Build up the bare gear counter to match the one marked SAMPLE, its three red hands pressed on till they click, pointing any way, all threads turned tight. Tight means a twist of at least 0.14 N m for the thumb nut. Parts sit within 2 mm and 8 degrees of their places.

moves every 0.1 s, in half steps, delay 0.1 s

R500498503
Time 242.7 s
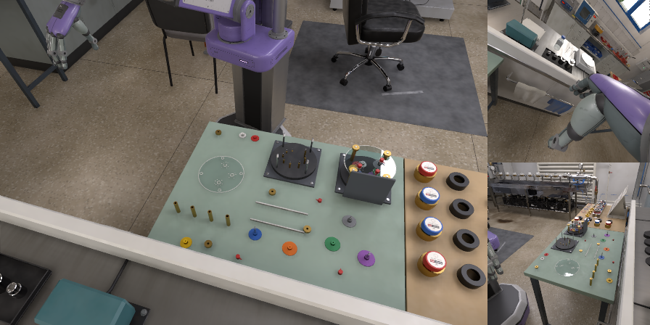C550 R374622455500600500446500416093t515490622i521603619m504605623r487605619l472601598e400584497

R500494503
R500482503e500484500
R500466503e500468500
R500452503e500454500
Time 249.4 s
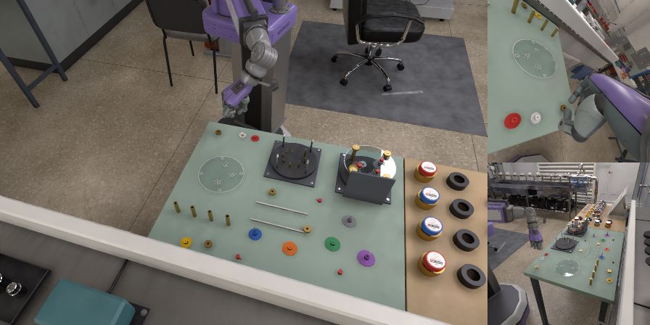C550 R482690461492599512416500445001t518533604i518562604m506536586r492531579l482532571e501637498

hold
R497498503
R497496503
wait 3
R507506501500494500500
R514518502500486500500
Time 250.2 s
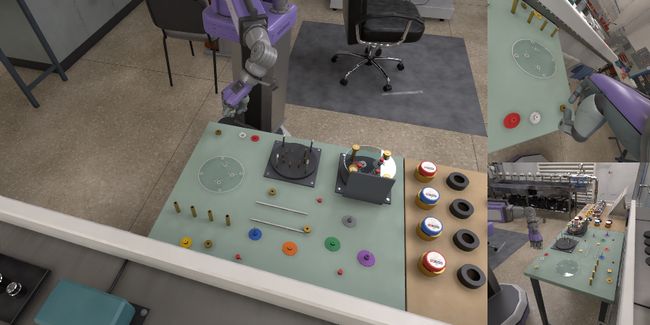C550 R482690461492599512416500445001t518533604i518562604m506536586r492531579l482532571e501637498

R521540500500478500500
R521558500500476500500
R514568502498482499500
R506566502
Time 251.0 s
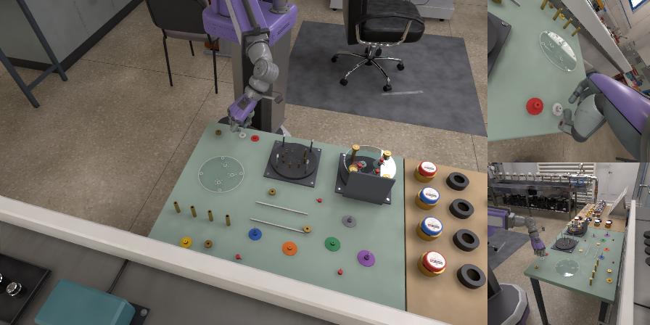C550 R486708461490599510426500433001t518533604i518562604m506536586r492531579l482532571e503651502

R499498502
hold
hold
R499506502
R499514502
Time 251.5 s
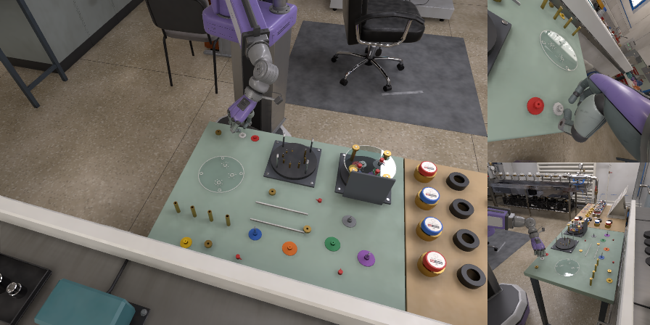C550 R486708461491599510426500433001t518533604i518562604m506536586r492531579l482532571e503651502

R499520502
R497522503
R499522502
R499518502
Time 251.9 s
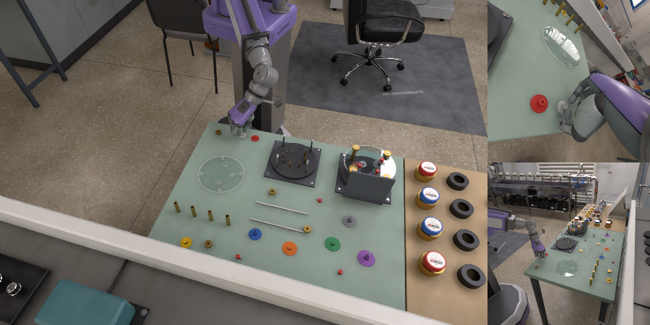C550 R486713462491599510426500433001t518533604i518562604m506536586r492531579l482532571e503654501

hold
R499502502
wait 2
Rt500504500i501497500
Rt500505500i501496500
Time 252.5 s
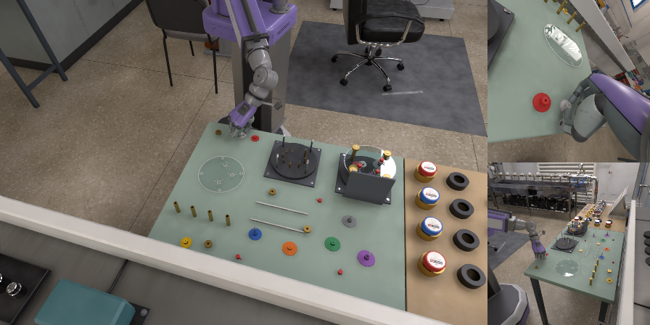C550 R486714462491599510426500433001t518533604i518562604m506536586r492531579l482532571e503656501

hold
Rt500499499i499500500
Rt500501498i500498499m500499499r500499498l501500499
Rt500502498m500498496r500499496l501499496
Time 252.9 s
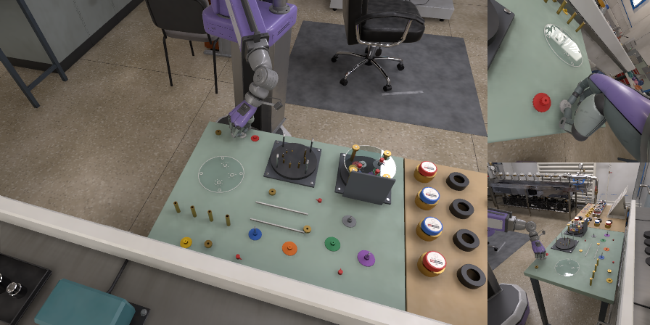C550 R486714462491599510426500433000t518535604i519559604m506536586r492531579l482532571e503656501

Ri500497499
R499498502t500503499m500498496r500499496l501499496
R499496502m500498496r500499496l501499496
R499492502i501497499m500498496r500499496
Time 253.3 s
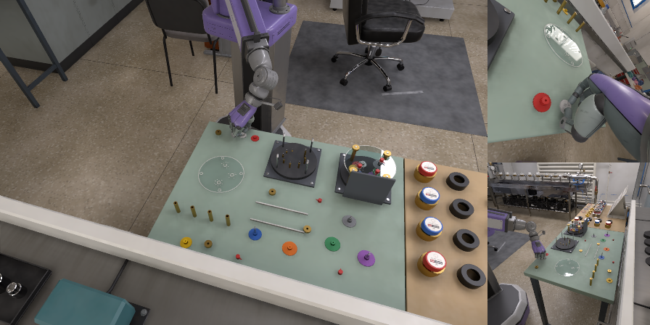C550 R486714462491599510426500433000t517536604i519558604m506534582r492530574l482531566e503656501

R499484502t501503498m500499496r500499496l501500497
R499474502t500502499r500500496
R501450496500496500500i500498499l501501500
R506420487500492500500
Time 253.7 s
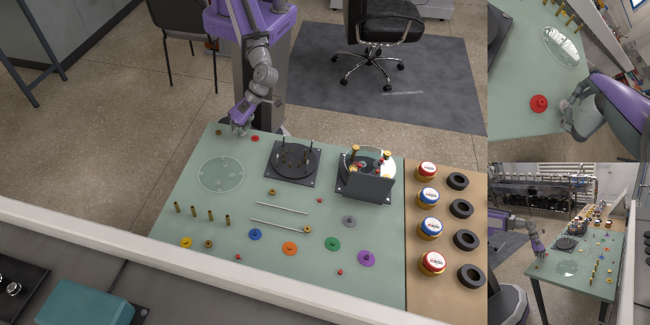C550 R486711462491599510426500432000t518536604i519558604m506533578r492529570l483531562e503654502

R521402467500476500500m500501500r500500499
R543396439500452500500
R566412419500430500500
R585440412500416500500
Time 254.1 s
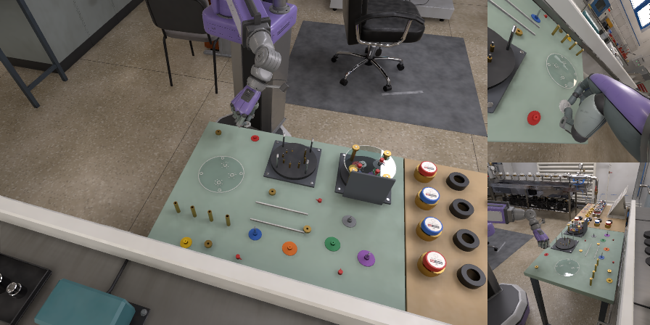C550 R492692453488599508443500418000t517536604i519558604m506534578r492530570l483531562e504640499

R601470421500410500500t501503499
R615486433498406499500i501497498
R616494453497412497500m500500499r500500498
R614498470497420497500t500503498r500500497l501500500
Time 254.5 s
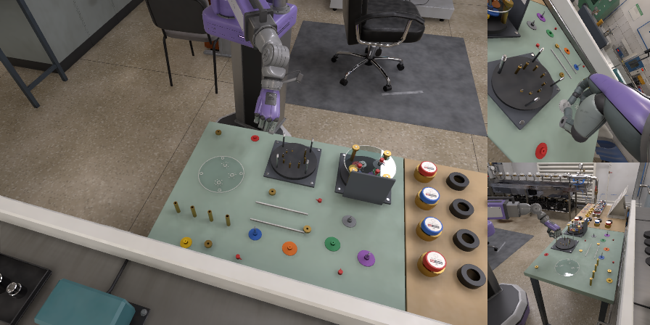C550 R513686438485599501501501400000t518537604i519558604m506534578r492530570l483531562e509634490

R591498484498438496500m500499498
R556498494500462497500
R525498498500482497500
R509500502i500498499
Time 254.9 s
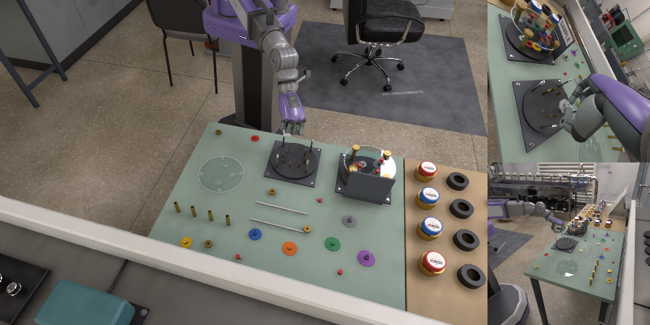C550 R528686435486599495536501407000t517537604i520558603m506533576r492530569l483531561e514634486

R502514501t501502499m500500501r499500499l500500501
R499534502r499500500l500500502
R499558502m500501502
R499576502
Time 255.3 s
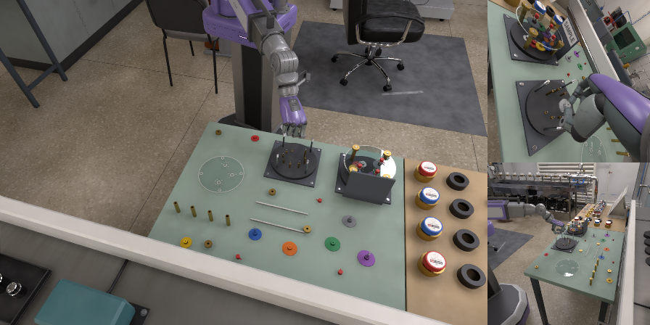C550 R529691434487599495538501407000t518537604i519558603m506533576r492530570l483531562e514636485

R499574502498498499500
R499552502
R499528502
hold
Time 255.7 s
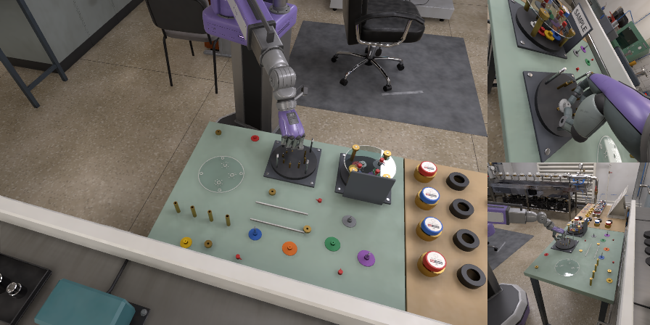C550 R529704434487599495538500408000t518537604i519558603m506534578r492530570l483531562e514648485

hold
hold
R497500500
R494502500
R493506499
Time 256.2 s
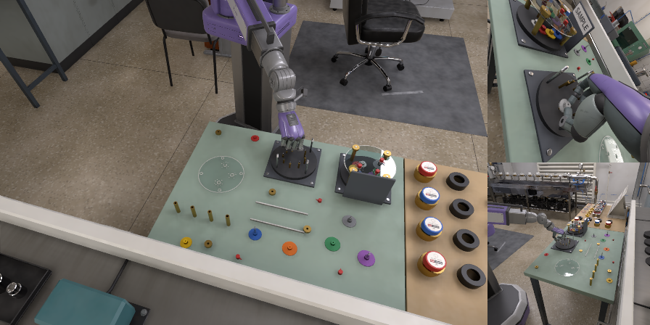C550 R529705434487599495538500408000t518537604i519558603m506534578r492530570l483531562e514649485

R496508499
R497510500
R499510502
R499510502
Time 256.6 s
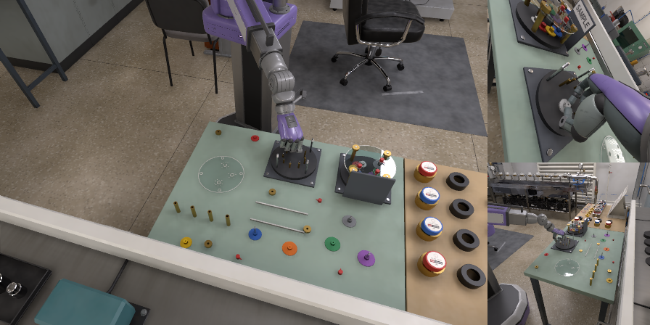C550 R528706434487599495538500408000t518537604i519558603m506534578r492530570l483531562e513651485

R499508502
R499504502
hold
R499500502
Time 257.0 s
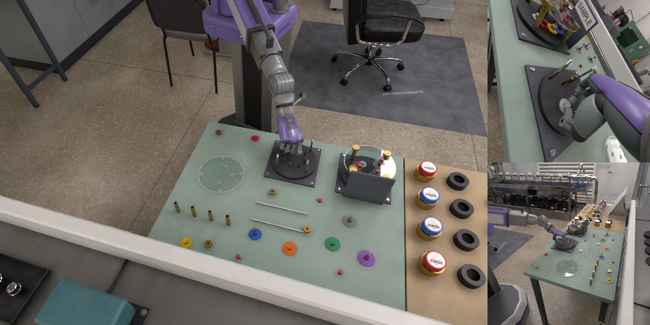C550 R528708434487599495538500408000t518537604i519558603m506534578r492530570l483531562e513652485

hold
hold
Rt500502499i500498500
Rt500501500i500499500r500500499
Rt500499500i500500499r500500501l500500501
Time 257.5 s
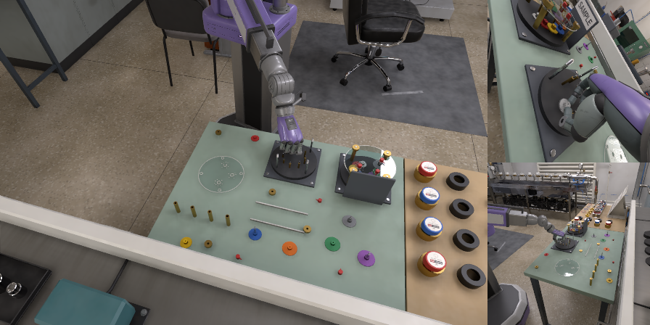C550 R528709434487599495538500408000t518537604i519558603m506534578r492530570l483531562e513652484

Ri500501500r499500500l500500499
Rt500499500i500501500r500500499l500500499
Rt500499500i500501500r500500499l501500500
Rt500498500i500502500l500500501
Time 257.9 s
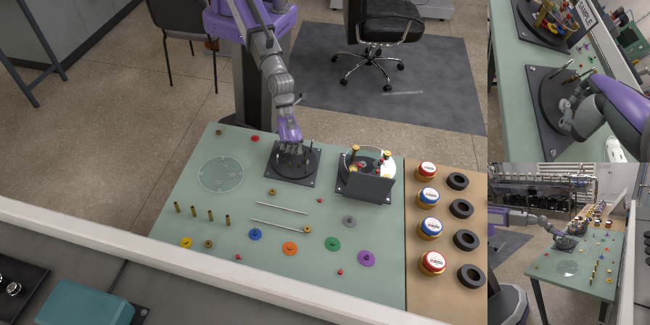C550 R528709434487599495538500408000t518536604i519559604m506534578r491530571l482531562e513652485

hold
R499496502m500500501r500500501l500500502
R499486502m500501503r500501503l500501502
R499468502t499500500i499501501r500500504l500501502
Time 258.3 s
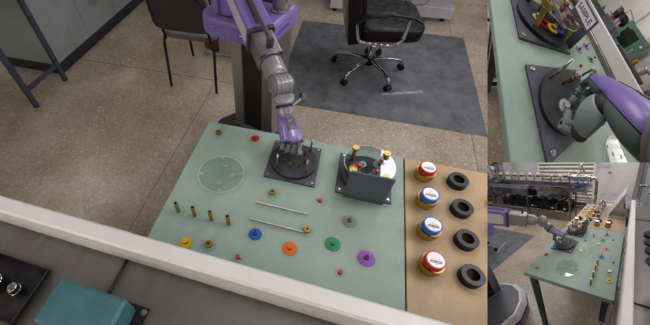C550 R528708434487599495538500408000t518534604i519561604m506534578r492530571l482531562e513652485

R499438502m500501503r500500504l500501502
R499412502m500501503r500501504l500501506
R496414502m500501503r500501503
R489434501m500501503l500501505
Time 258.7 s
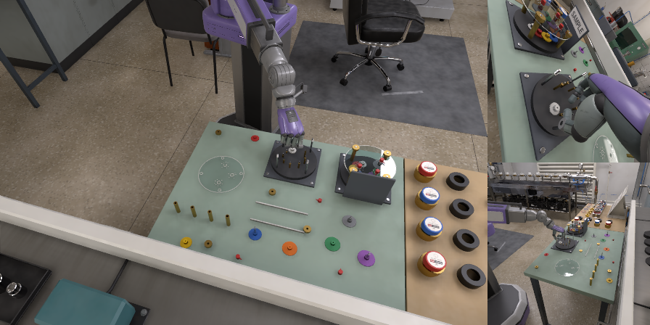C550 R528698434487599494538500408000t517534604i518562605m507535581r492530575l482532566e513643485

R462466504503492497500m500501503
R428488509502482494500
R397518527505474491500m500501502
R386542549506470490500m500500502
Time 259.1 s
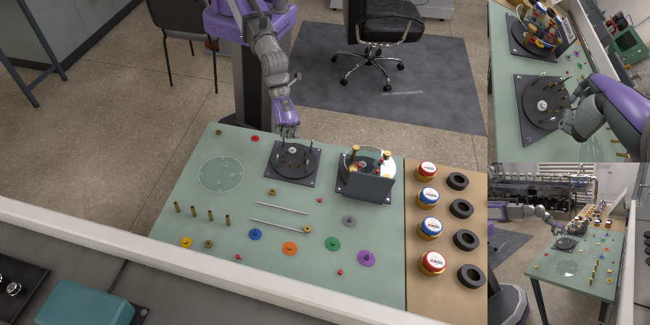C550 R522689435489599495543500410000t517534604i518562605m507536585r492531578l482532570e505636485

R397568575508468488500
R417586592508468488500
R446574583507474492500
R470550561505482497500
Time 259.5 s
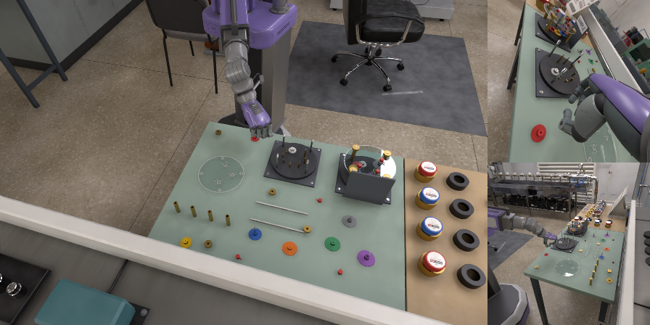C550 R502701448498600498561499421000t517534604i518562605m507536587r492531578l482532570e482646493

R488522532
R495508514
R497500503
hold
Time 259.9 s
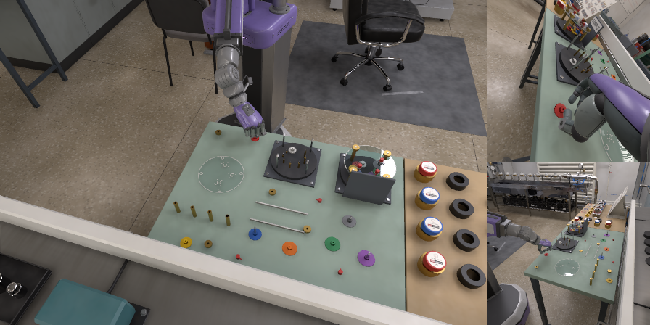C550 R498708456500600500567500426000t517534604i518562605m507536587r492531578l482532570e477651498

hold
R499506502
R499514502
R500520500
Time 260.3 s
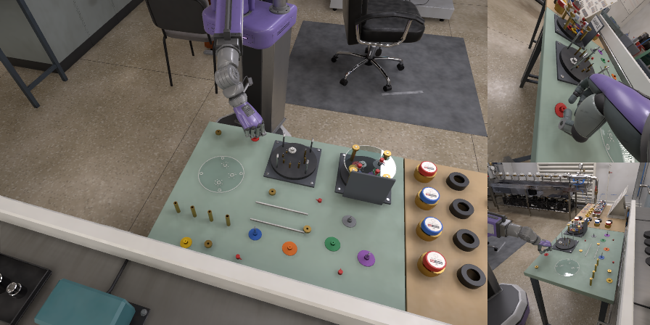C550 R498709456500600500567500426000t517534604i518562605m507536587r492531578l482532570e477652498

R500522500
R499522502
R499518502
R499510502
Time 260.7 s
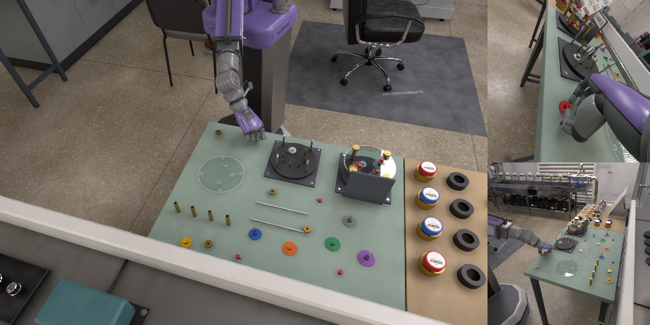C550 R498714456500600500567500426000t517534604i518562605m507536587r492531578l482532570e477655498

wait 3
Rt500504500i500497500
Rt500505500i500496500
hold
Rt500500499i500499500
Rt501502498i501498499m500499497r500500497l501499498
Rm500498496r500499496l501499496
Rt501504498i501497498m500498496r500499496l502499496
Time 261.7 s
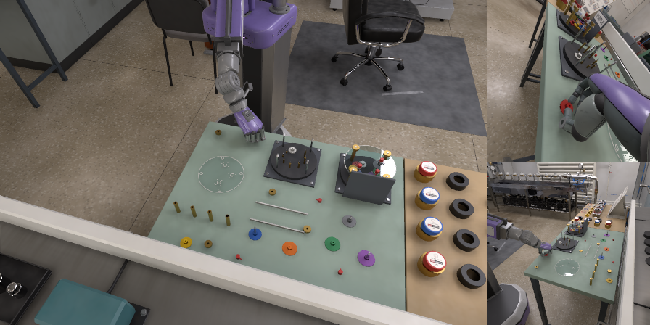C550 R498715456500600500567500426000t517536604i519559604m507535585r492531577l482532569e477656498

R499498502i500497499m500498496r500499496l502499496
R499496502m500498496r500499496l501500496
R499492502m500499496r500499496l501500497
R499484502r500499496
R499472502t500502499m500500497r500500497l501500499
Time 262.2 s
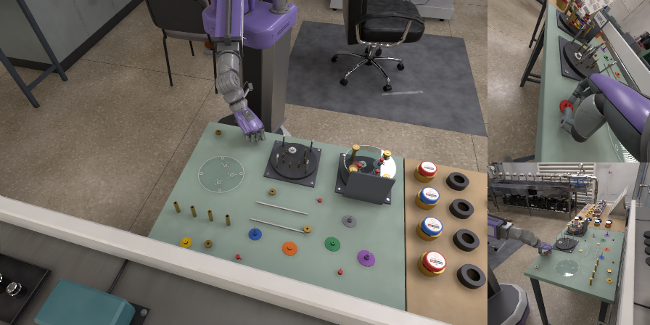C550 R498714456500600500567500426000t518536604i519559604m507533580r492529572l483531563e477656498

R503448500
R509418492498498499500m500501499l500500501
R530398475498496499500
R556392451500494500500m500501501
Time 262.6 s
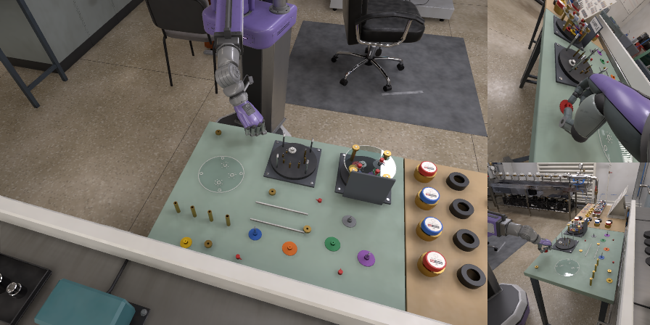C550 R499705455500600500568500426000t518536604i519559604m507533577r492529570l483531562e478648498

R583408429501492498500
R598436416501492498500
R593466419498492499500
R576486434498492499500
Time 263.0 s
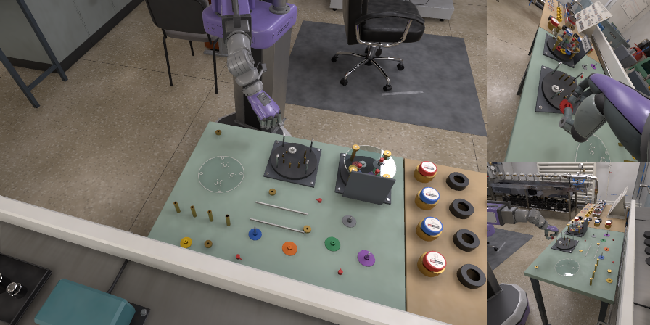C550 R513687443499600501571501430000t518536604i519559604m507534578r492529570l483531562e489634484

R550508458m500499499r499500498l501500500
R523532480m500499498
R507556495
R500576500
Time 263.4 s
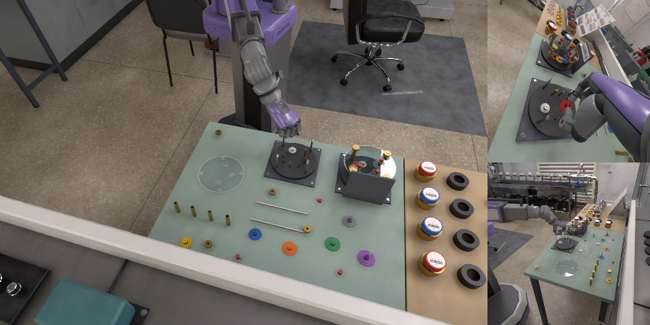C550 R525688433500600500573501432000t518536604i519559604m507533577r492529569l483531562e498635474

R500576503m500500501r500500499l501501501
R499556502
R499528502m500501502r500501500l501501502
R499510502
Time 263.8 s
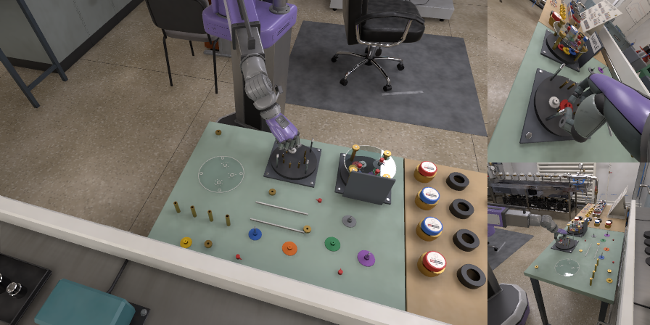C550 R525702433500600500573500432000t518536604i519559604m507533577r492529569l483531562e498647473

hold
hold
hold
R500500500
R500502500
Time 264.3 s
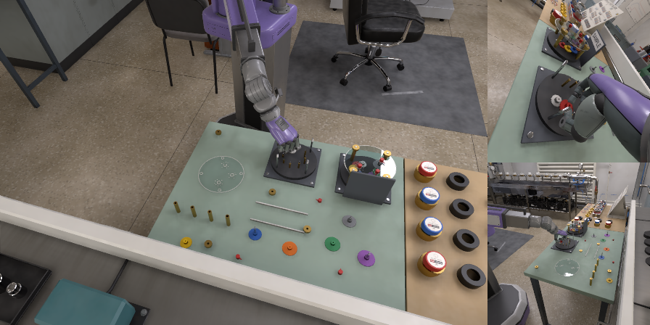C550 R525704433500600500573500432000t518536604i519559604m507534578r492530570l483531563e498648473

R500506500
R499508502
R499510502
R499510502
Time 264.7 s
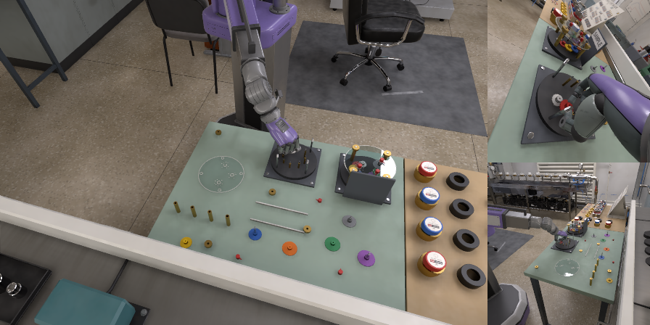C550 R525705432500600500573500432000t518536604i519559604m507534578r492530570l483531563e498650473

R499508502
R499508502
hold
R499502502
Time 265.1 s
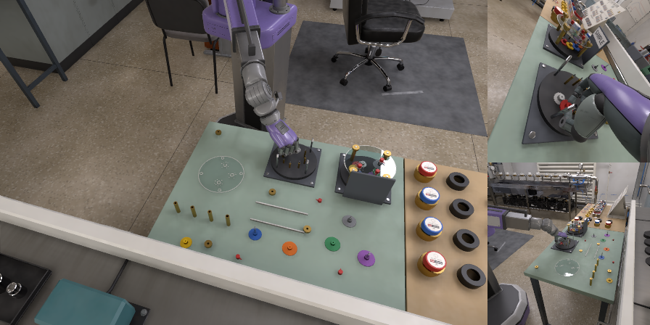C550 R525708432500600500573500432000t518536604i519559604m507534578r492530570l483531563e498652473

hold
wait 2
Rt500501500i501498499
Rt500501500i500499500r500500499l500500501
Rt500499500i500501500r500500501l500500501
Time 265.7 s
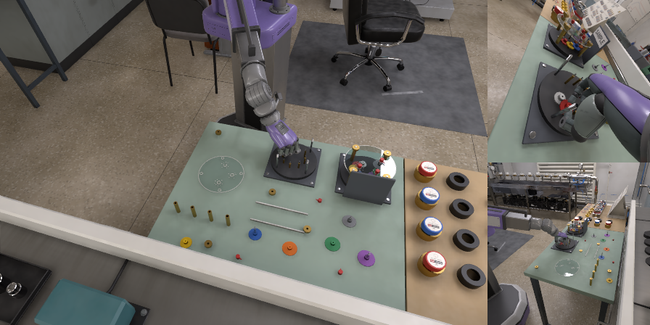C550 R525708432500600500573500432000t518536604i519559604m507534578r492530570l483531563e498652473

Rr499500500l501500500
Rt500499500i500501500r500500499l501500500
Rt500498500i500501500r500500499
R499492502
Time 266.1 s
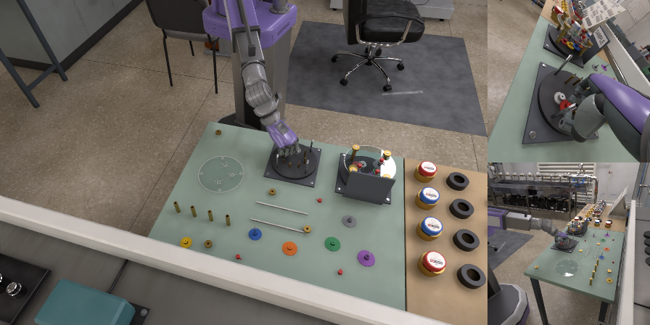C550 R525708432500600500573500432000t518535604i519561604m507534578r492530571l482531563e498652473

R499478502i499501500
R499456502m500500502r500500502l500500502
R496430502m500501505r500501503
R481420497500502500500t500501500l500501504
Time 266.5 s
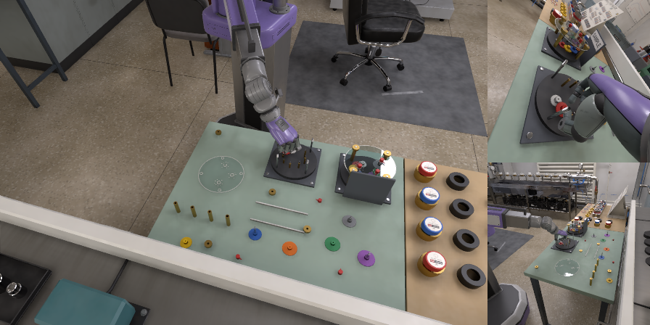C550 R525702432500600500573500432000t518533604i518562604m507534579r492530572l482531564e498649473

R452440488499506502500m499501505r499501503l500502504
R422468477496510502500m499501503
R390490467495514503500m499501503r499500502
R371496462493516505500m500501502r500500502l500500502
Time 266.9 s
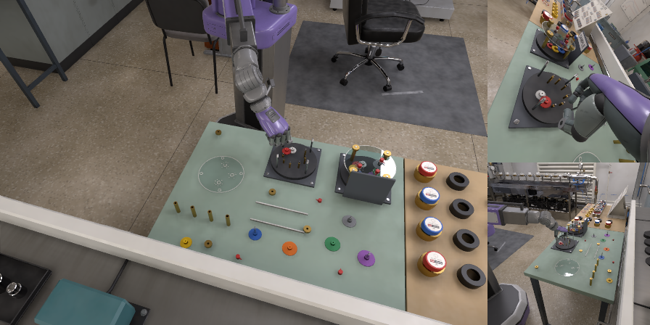C550 R514692429499600498570499429000t518534604i518562604m506535585r491532576l482533567e492639473

R361498458493518508500m500501502
R363502459493518508500r500500501
R363510459493518508500l500500501
R364526461493518508500l500500501
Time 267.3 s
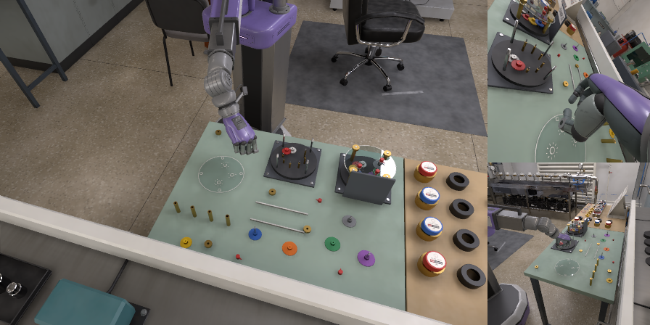C550 R487693420495600495561499421000t518534604i518562604m506536586r491531578l482532569e473639469

R367550460495518509500
R387564468496516507500l501500501
R421556478498512506500l501500501
R454536489
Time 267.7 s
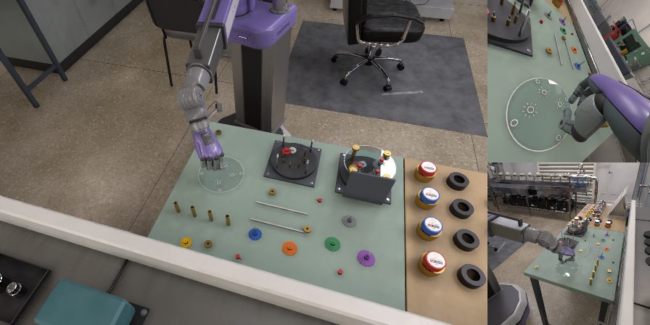C550 R463702413490599493552499415000t518534604i518562604m506536587r491532578l482532570e456647463

hold
R494504500
hold
hold
hold
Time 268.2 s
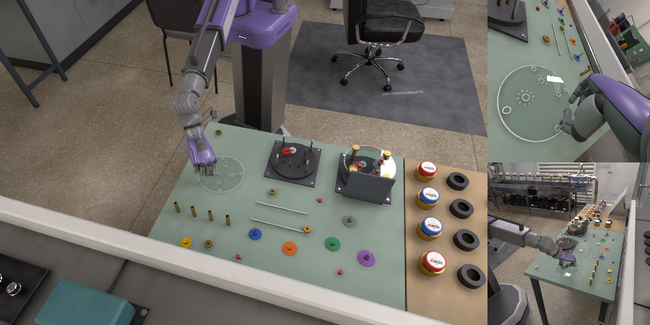C550 R459706411489599492551499414000t518534604i518562604m506536587r491532578l482532570e452651462

B500505500
B501516500
B502529500
B502541500
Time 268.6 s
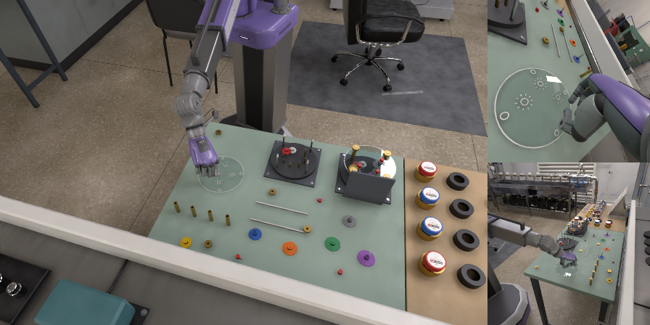C550 R462706409489599492551499414000t518534604i518562604m506536587r491532578l482532570e454651460

B502552500
B503560500
B503565500
B503566501
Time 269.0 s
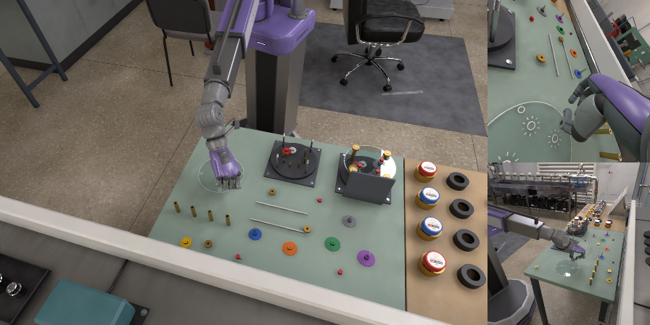C550 R480706396489599492551499414000t518534604i518562604m506536587r491532578l482532570e470651449

B503564501
B503560500
B503552500
B502542500
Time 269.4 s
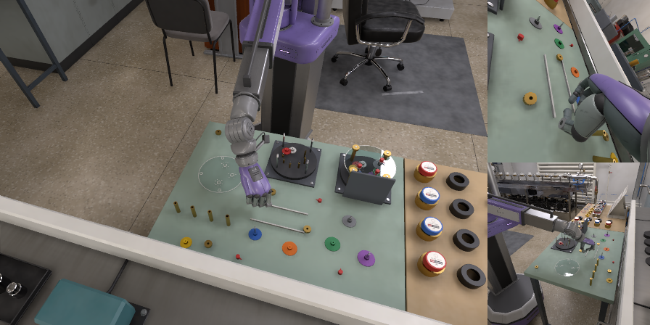C550 R501706381489599492551499414000t518534604i518562604m506536587r491532578l482532570e492651433

B502530500
B501517500
hold
hold
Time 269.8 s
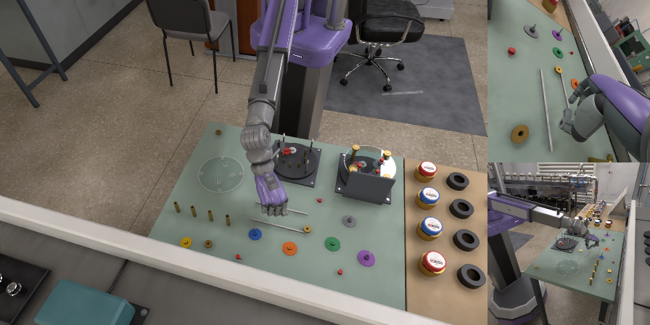C550 R510706375489599492551499414000t518534604i518562604m506536587r491532578l482532570e502651425

hold
hold
R500482500
R492462501
